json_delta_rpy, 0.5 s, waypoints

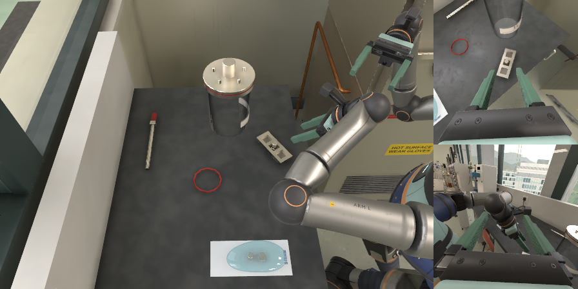R 348 23 311, -14 99 -7, 99 14 0, 80. L 438 131 131, 61 10 -78, 15 -99 -1, 48. Camera 165 710 864, 44 -42 -79, -71 -70 -3

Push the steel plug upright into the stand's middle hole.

{"done": true}
